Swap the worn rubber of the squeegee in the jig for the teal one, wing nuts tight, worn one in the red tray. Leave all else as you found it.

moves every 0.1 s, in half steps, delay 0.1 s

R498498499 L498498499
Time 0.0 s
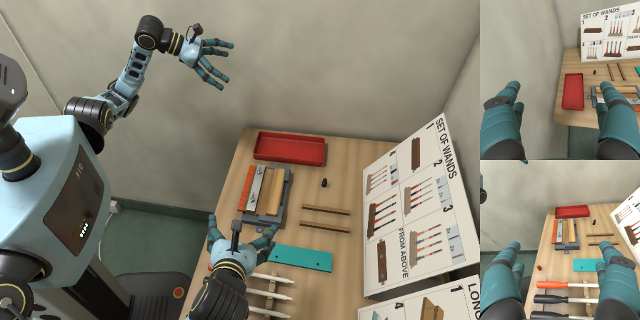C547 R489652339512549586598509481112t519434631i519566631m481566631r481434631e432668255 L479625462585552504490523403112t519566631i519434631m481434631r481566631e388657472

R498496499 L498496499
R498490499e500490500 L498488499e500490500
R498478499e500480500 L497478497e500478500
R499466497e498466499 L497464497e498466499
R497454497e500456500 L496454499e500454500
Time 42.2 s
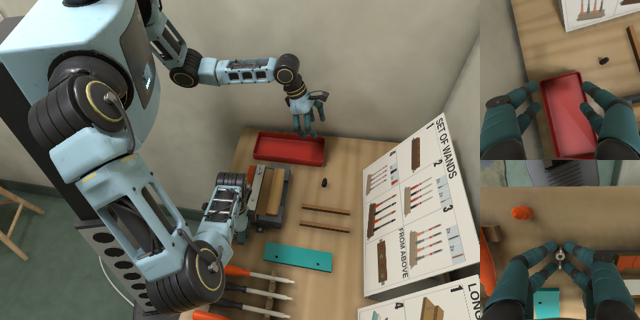C547 R484706370500600500522500597015t519485631i519516631m481515631r481484630e470619302 L545678449540591491454511412062t519539631i519461631m481461631r481540631e449631471

Rt500499500
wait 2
R499480502
R499460502500504500500t500504501i500494500m500494500r500504501
R498446499503526497500
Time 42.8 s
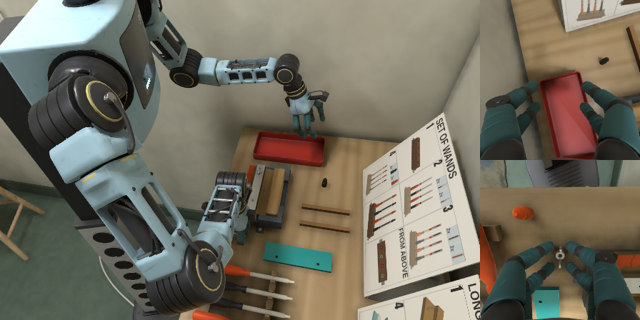C547 R484704370500600500523500597016t519484631i519516631m481516631r481484631e470619302 L545678449540591491454511412062t519539631i519461631m481461631r481540631e449631471

R498440499508554497500t500505500i500494500m500494500r500505500
R497430501514588497500t500506500i500494500m500494500r500506500
R498420510519612497500t500506500i500494500m500494500r500506500
R500424532522626498500t500506500i500494500m500494500r500505500
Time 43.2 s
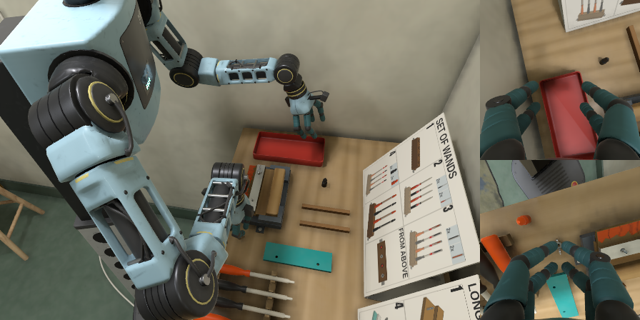C547 R484692371503600506560493579000t519491632i519508632m481508631r481491631e466617296 L545678449540591491454511412062t519539631i519461631m481461631r481540631e449631471

R506440556525632501500t500503499i500498499m500498499e465526512
R508464578528634505500t500505498i500493497m500493497r500507497e466544538
R511482591531634508500t500505498r500507497
R512494595532632511500
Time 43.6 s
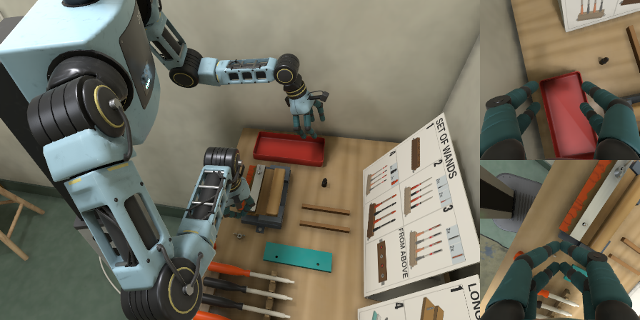C547 R486684382510598516598488514000t519494631i519506631m481506631r481493631e460623300 L545678449540591491454511412062t519539631i519461631m481461631r481540631e449631471

R511498597535632514500
R508498598538630519500
R508500598541630523500e428548588
R509500596542628525500e426538593
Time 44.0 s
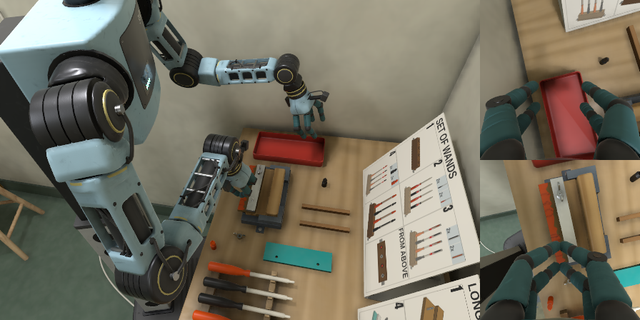C547 R488684399516595527581503441000t519494631i519506631m481506631r481493631e450632314 L545677449540591491454511412062t519539631i519461631m481461631r481540631e449631471

R511502592542622525500r500505498e424530594
R506502576534600522500m500495498e433520581
R504502555526572517500t500503499
R501502530518542509500t500503499i500494498
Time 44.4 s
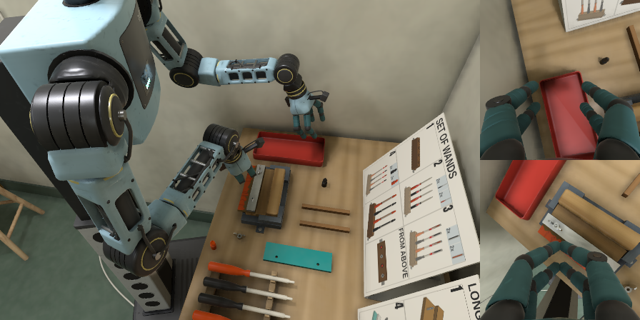C547 R490684412522592534531527409000t519494631i519506631m481506631r481493631e439636328 L545678450540591491454511412062t519539631i519461631m481461631r481540631e449631471

R500502515509522504500t500503499
Rt500503498
Ri500495497
Rr500504498
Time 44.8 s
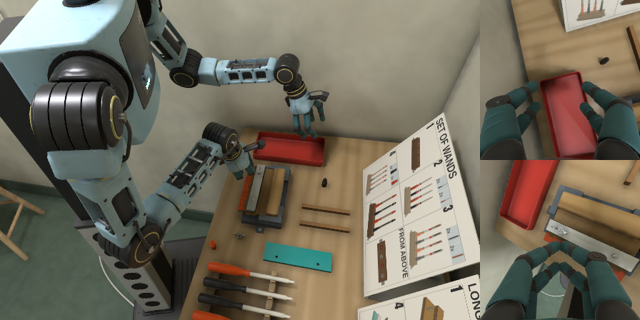C547 R490685414523591536521531407000t519494631i519506631m481506631r481493631e437637330 L545678449540591491454511412062t519539631i519461631m481461631r481540631e449631471

hold
Rm500496498
Rt500502499
hold
Ri500496498
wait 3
Rr500504498
hold
hold
Re514498491
R498498499e539498479
Re561494466
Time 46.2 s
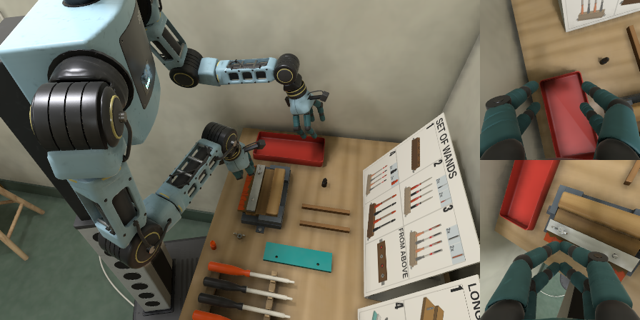C547 R490685414524590536522531407000t519493631i519506631m481506631r481493631e439636329 L545677450540591491454511412062t519539631i519461631m481461631r481540631e449631471

Re573492467
R507504503493500506500t500502499r500503498e571492494
R520508510481500514500m500497498e565496532
R535514520468500522500e567494580
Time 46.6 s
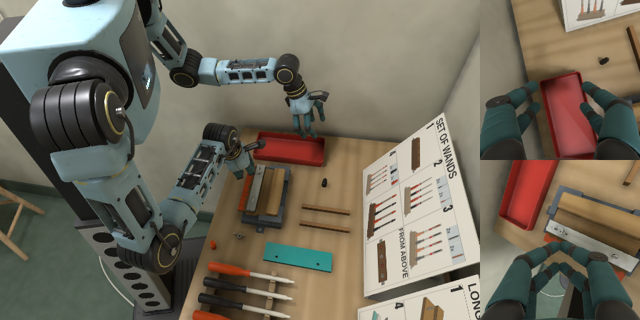C547 R491685415521592532521528406000t519493631i519506631m481505631r481492631e450635327 L545677449540591491454511412062t519539631i519461631m481461631r481540631e449631471

R544516530458500529500e575486614
R548524532453500531500
R542528530456500530500t500502499
R529528520468500522500e557464589
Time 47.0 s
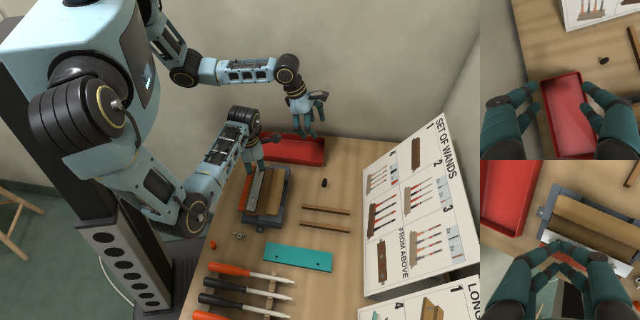C547 R499690419505600508517507402000t519493631i519506631m481506630r481493630e462632346 L545678450540591491454511412062t519539631i519461631m481461631r481540631e449631471

R513526510483496510500
R502518501493460501500
R499508497500412500500
R499502497501372498500
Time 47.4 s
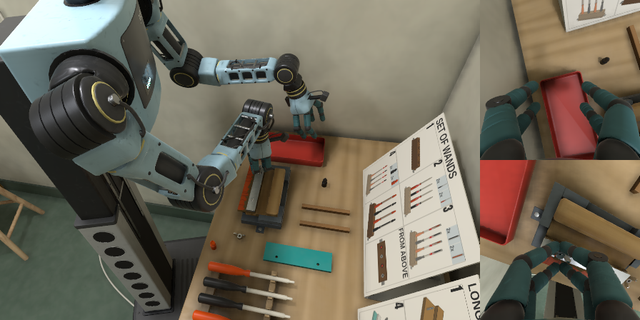C547 R501693421500600500528500404000t519493631i519506631m481506630r481493630e467629352 L545678450540591491454511412062t519539631i519461631m481461631r481540631e448631471

R499500497502352501500
R499500497500346500500t500504498i500493497m500493497r500507497
R499500497500346500500t500508496i500488494m500488494r500512494
R499500497502346501500i500487493r500513494
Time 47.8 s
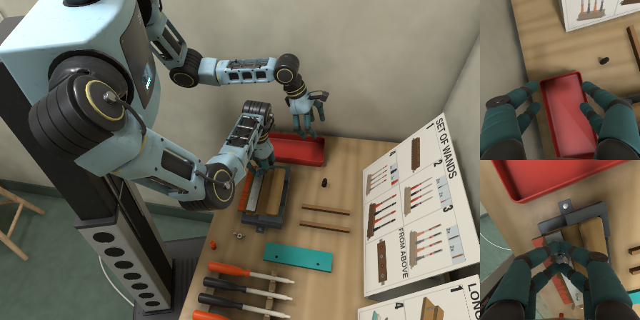C547 R501694421500600500595500468000t519494630i519506630m481505630r481493630e475626350 L545678450540591491454511412062t519539631i519461631m481461631r481540631e449631471

R499500497502346501500t500508497i500487494m500488495
R499498497502346501500e543470494
R499498497500346500500t500508497m500488495r500513495
R499498497500346500500i500487494
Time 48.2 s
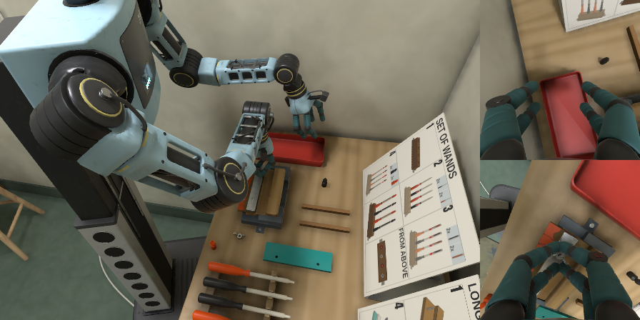C547 R501693421500600500585499553000t519494630i519506630m481504630r481493630e481621348 L545678450540591491454511412062t519539631i519461631m481461631r481540631e449631471

R501500498500346500500t499509496
R498500499500346500500i500486494m500487494r500514494
R500500500500346500500
R501498498500346500500
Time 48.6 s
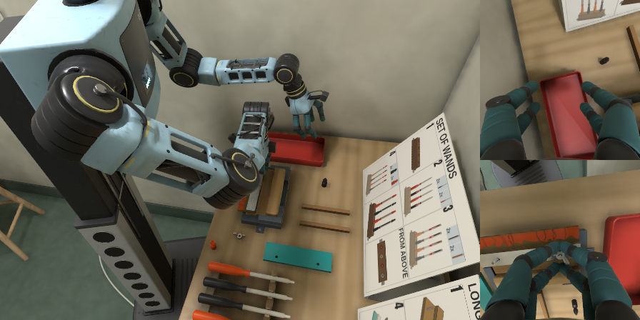C547 R501694421500600501511499599000t519495630i519506631m481504631r481493631e486617348 L545678450540591491454511412062t519539631i519461631m481461631r481540631e448631471

R503498497500344500500e533466509
R505498498500344500500
R507498499500346500500
R507498503500346500500
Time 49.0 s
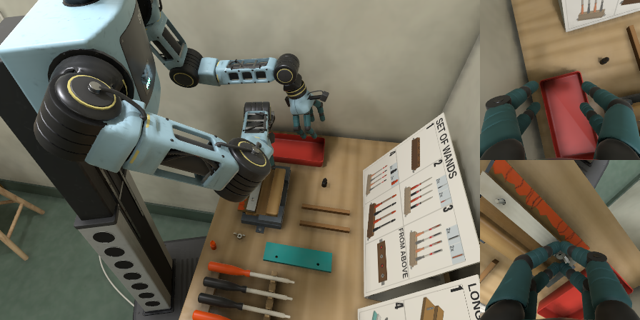C547 R501693420500600501429500570000t519495630i519506631m481505631r481494631e491611349 L545678450540591491454511412062t519539631i519461631m481461631r481540631e448631471

R506498507500348500500
R503500508500360500500
R501498509500384500500
R498488506500458500500
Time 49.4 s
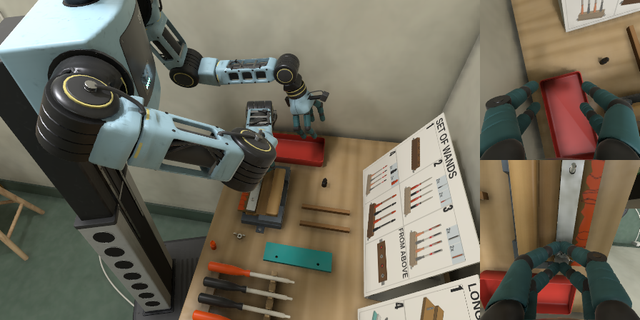C547 R502693422499600500400499496000t519495630i519506631m481505631r481494631e493608352 L545678449540591491454511412062t519539631i519461631m481461631r481540631e449631471

R496478500501544498500e506496496
R493472497500612500500t500504499i500492497m500494497r500507497
R494476493500642500500t500503499i500495498m500496498r500504498
R492484493500652500500t500503499
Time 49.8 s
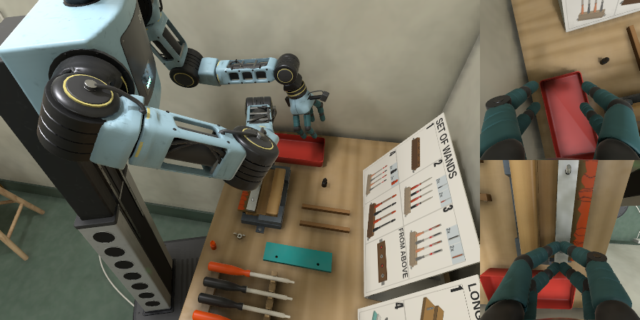C547 R502690422500600501407499537000t518494631i519506631m481505631r481493631e494608350 L545678450540591491454511412062t519539631i519461631m481461631r481540631e448631471

R495492491500654500500t500503499
R494498493500654500500m500496498
R494500493499654502500e478528491
R494500493499654502500t500503498i500495497e477526493
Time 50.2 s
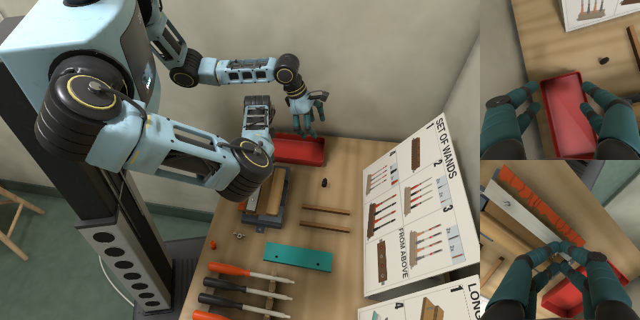C547 R501689421500600500470500595000t518494631i519506631m481506631r481493631e490613348 L545678450540591491454511412062t519539631i519461631m481461631r481540631e448631471

R495500496500654500500r500504498e476526495
R497500497500654500500t500502498
R498500499500652500500i500496498
R499498497500652500500
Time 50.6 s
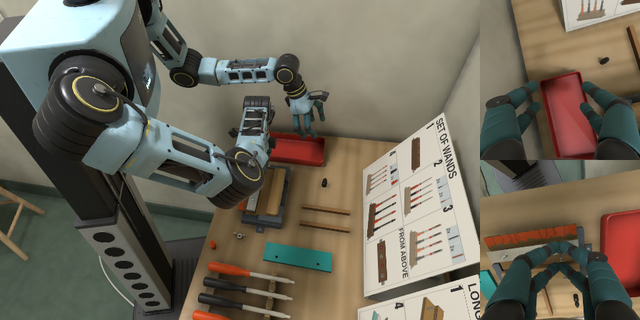C547 R501689421499600500556500583000t518493630i519506631m481505631r481493631e486618347 L545678450540591491454511412062t519539631i519461631m481461631r481540631e448631471

R499500497500648500500
R499514497
R498530499501534498500
R498530499501494498500r500504498
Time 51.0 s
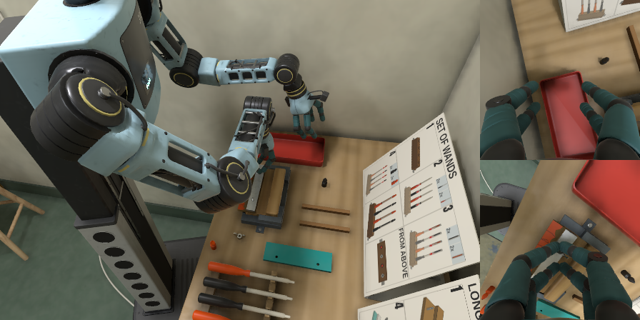C547 R501691421499600500594501534000t518493630i519506631m481505631r481493631e480622348 L545678450540591491454511412062t519539631i519461631m481461631r481540631e448631471

hold
R499506497500492500500m500497498
Rt500503499i500495498m500495498r500505498
Rt500506498i500490496m500491496r500510496
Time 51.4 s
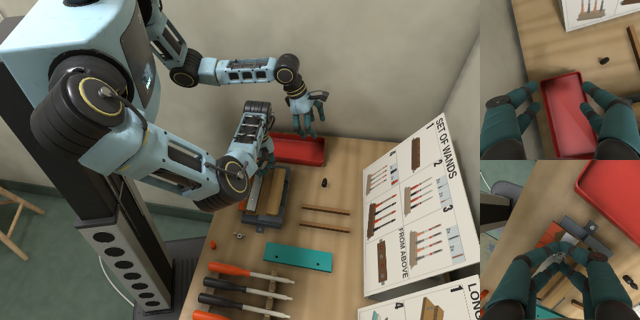C547 R501693421499600500592500540000t519494630i519506631m481505630r481493631e480622348 L545678450540591491454511412062t519539631i519461631m481461631r481540631e449631471

Rt500507498i500489495m500489495r500511495
R499500497501482498500t500509497i500487494m500487494r500513494
R499500497501436498500t500507497i500489495m500489495r500511495
R499500497501388498500t500506498m500491496r500510496e530476501
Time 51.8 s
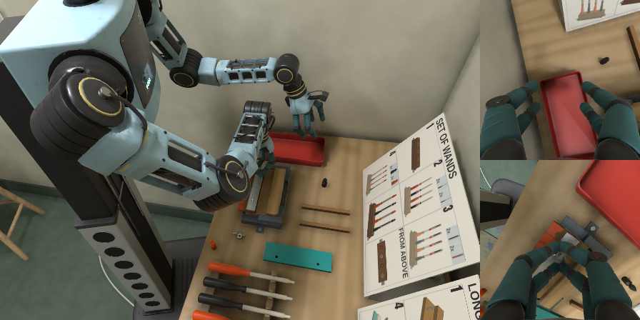C547 R501693421500600500586500550000t519495630i519506631m481505630r481493631e481622348 L545678450540591491454511412062t519539631i519461631m481461631r481540631e449631471

R499500497498358499500t500507497i500488495m500489495r500511495
R499500497498348499500t500509497i500486494m500488495r500513495
R498500499500346500500i500485493m500487494r500514494
R501500498500346500500
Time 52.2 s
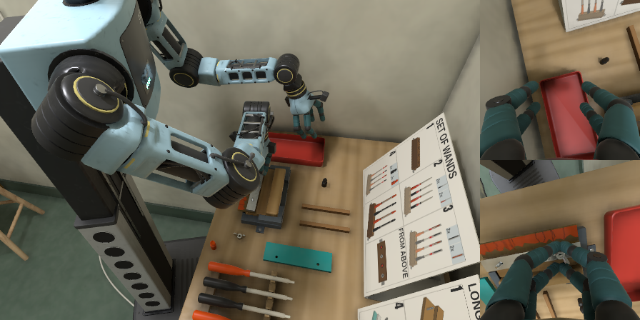C547 R501693421500600500520500598000t519495631i519506631m481504631r481493631e486617348 L545678450540591491454511412062t519539631i519461631m481461631r481540631e449631471

R501500498500346500500
R503500497500346500500e530466510
R505500498500346500500
R508500501500346500500
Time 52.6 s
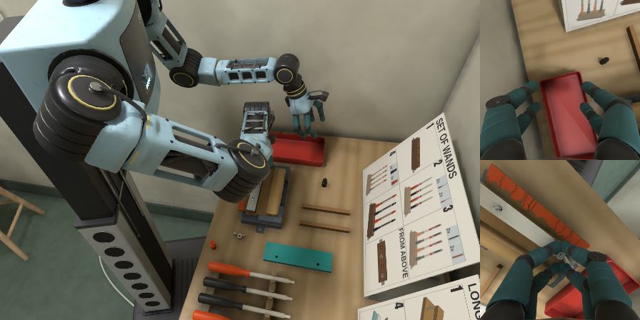C547 R501693420500600500436500577000t519495631i519506631m481504631r481493631e491612349 L545678449540591491454511412062t519539631i519461631m481461631r481540631e448631471

R507498505500346500500
R505498509498352499500t499508496
R503498510498372499500
R499494508500418500500
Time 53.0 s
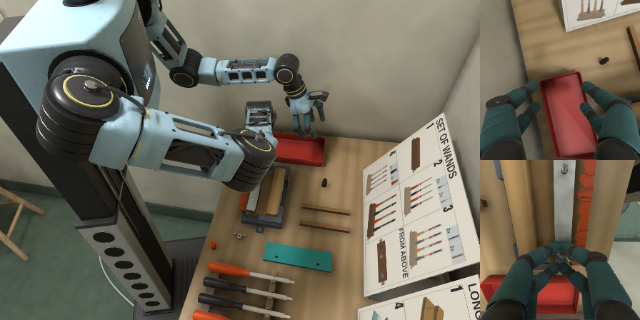C547 R502693422500600500400500502000t519495631i519506631m481504631r481493631e493608352 L545678449540591491454511412062t519539631i519461631m481461631r481540631e449631471

R497482503500504500500t500508496
R494474498500582500500e503502488
R493472495500632500500t500504498i500492496m500494497r500507497e498510482
R494480493500650500500t500502499i500494498m500496498r500505498e492516482
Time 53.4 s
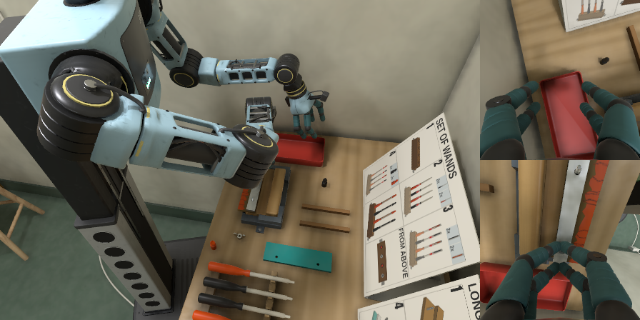C547 R502690422500600500403500526000t519495631i519506631m481505631r481493631e494607351 L545678450540591491454511412062t519539631i519461631m481461631r481540631e448631471

R492488493500652500500r500504498e487524484
R495496491500654500500i500495498m500496498e482526486
R495500491500654500500i500495497
R496500494500654500500t500502498
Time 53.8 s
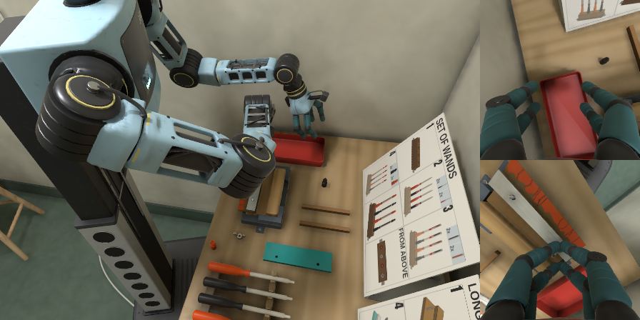C547 R501689421500600500450500586000t519494631i519507632m481505631r481493631e492610349 L545678450540591491454511412062t519539631i519461631m481461631r481540631e448631471

R495500496500654500500
R497500497501654498500
R497500497501654498500r500504498
R499498497501654498500m500496498e470528499
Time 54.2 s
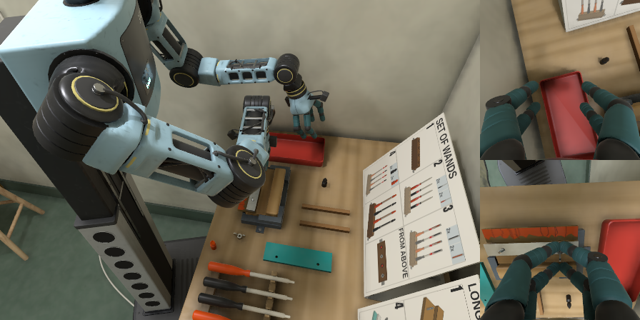C547 R501689421500600500546500589000t519493630i519506631m481506631r481493631e486617347 L545678450540591491454511412062t519539631i519461631m481461631r481540631e448631471

R499498497500652500500
R498506499500628500500i500496498
R498522499500566500500
R498532499501492498500t500502499
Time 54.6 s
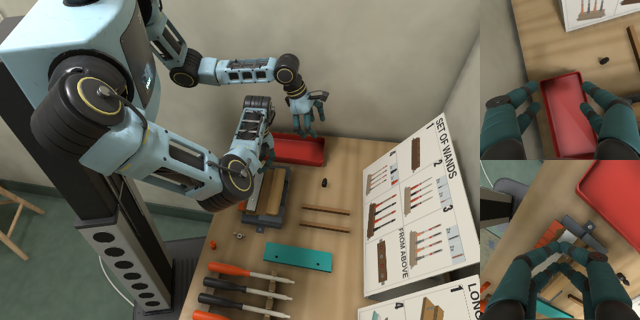C547 R501690421499600500594501534000t519494630i519506631m481506631r481493631e481621348 L545678450540591491454511412062t519539631i519461631m481461631r481540631e448631471

R499526497501420498500
R499512497501376498500
R499502497500354500500t500503499i500495498m500495498r500505498e535470499
R499500497500348500500t500507497i500489495m500490495r500510495
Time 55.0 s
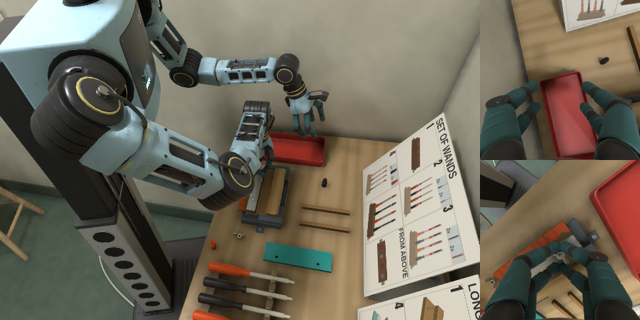C547 R501693421500600500560500580000t519494630i519506631m481505630r481492631e484619348 L545678449540591491454511412062t519539631i519461631m481461631r481540631e449631471

R499500497500346500500t500509497i500487494m500488494r500513494
R499500497500346500500i500486494m500488494
R501500496500346500500r500513494
R503500497500346500500m500488494
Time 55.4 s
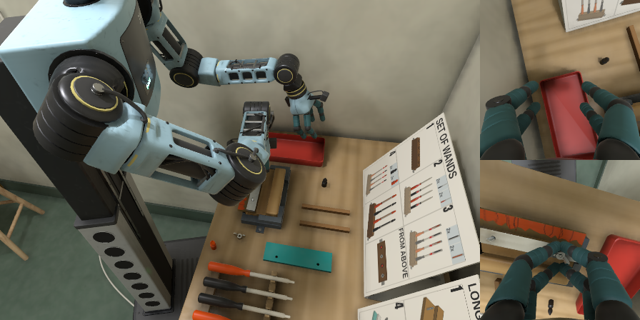C547 R501693421500600500476500597000t519495630i519506631m481505630r481493631e489614348 L545678450540591491454511412062t519539631i519461631m481461631r481540631e448631471

R507500499500346500500e525466512
R507498503500346500500t500508496i500485493m500487494r500514494
R507498505498346499500
R505498509498352499500
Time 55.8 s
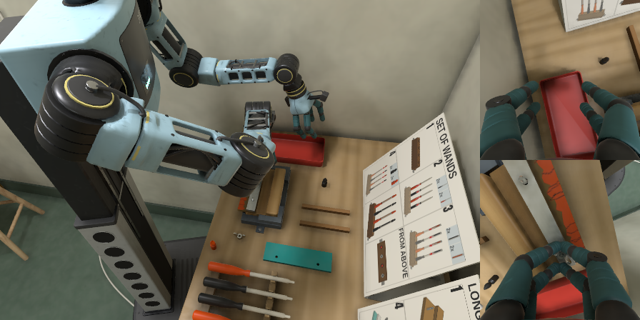C547 R502693421500600500409500542000t519495630i519506631m481505630r481494631e493609350 L545678449540591491454511412062t519539631i519461631m481461631r481540631e448631471

R503498510500370500500
R499494508t499508497
R497484503500504500500
R494474498500582500500e504500489
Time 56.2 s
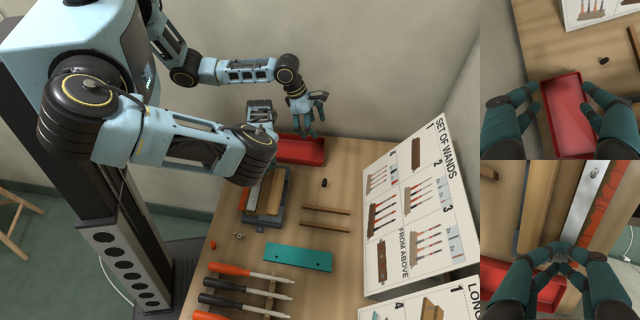C547 R502693422500600500401500489000t519495631i519506631m481505631r481494631e494607353 L545678449540591491454511412062t519539631i519461631m481461631r481540631e449631471

R493472495500632500500t500504499i500493497m500494498r500506498
R494478493500650500500t500502499i500495498m500496498r500504498
R492488493500654500500
R493496491500654500500
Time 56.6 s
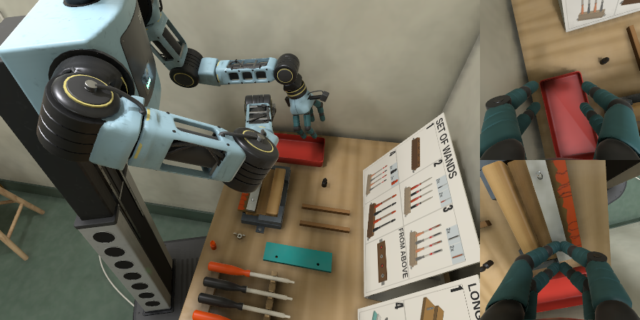C547 R502689422500600500424500565000t519494631i519506632m481505631r481493631e493609350 L545678450540591491454511412062t519539631i519461631m481461631r481540631e448631471

R495500491500654500500
R495500491500654500500m500496498r500504498e478528489
R496500494500654500500i500495497e477526493
R497500497500652500500t500502498
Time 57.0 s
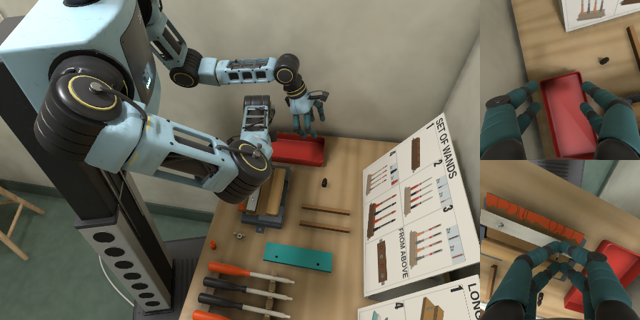C547 R501689421500600500492500600000t519494631i519506632m481506631r481493631e490613348 L545678450540591491454511412062t519539631i519461631m481461631r481540631e448631471

R499500497500652500500
R498500499501654498500
R498500499501654498500i500496498
R496506499501628498500
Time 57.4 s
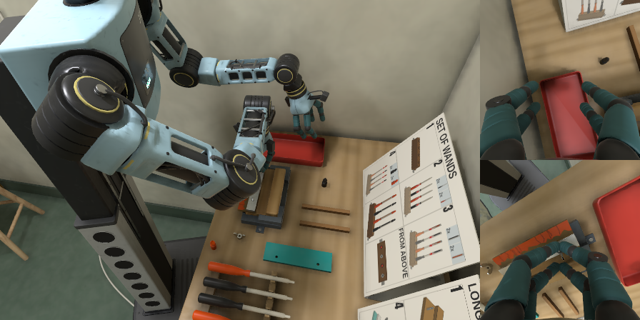C547 R501689421500600500580500560000t519493630i519506631m481505631r481493631e484619347 L545678450540591491454511412062t519539631i519461631m481461631r481540631e448631471

R497522497500566500500
R499530497500510500500r500504498e497502507
R499526497501486498500
hold
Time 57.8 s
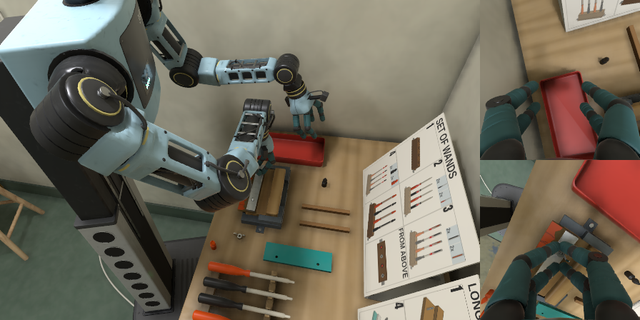C547 R501693421500600500592500538000t519494630i519506631m481505631r481493631e481621348 L545678450540591491454511412062t519539631i519461631m481461631r481540631e449631471

Rm500497498
R499500497500498500500t500503499i500494498m500495498r500505498
Rt500506498i500489495m500490495r500510495
Rt500507498i500488495m500489495r500511495
R499500497500496500500t500504499i500493498m500494498r500506498
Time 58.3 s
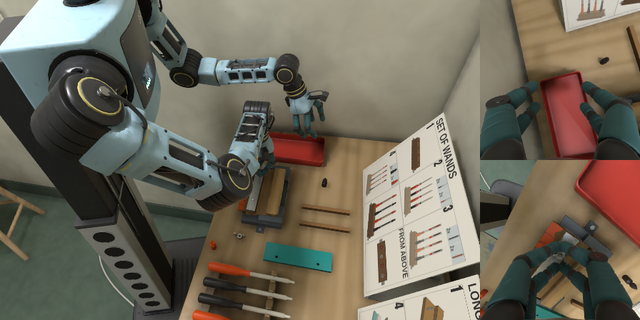C547 R501693421500600500592500540000t519494630i519506631m481505630r481493630e482621348 L545678450540591491454511412062t519539631i519461631m481461631r481540631e448631471

R499500497500460500500
R499500497500410500500
R499500497500370500500
R499500497500352500500t500505498i500491496m500493497r500509497
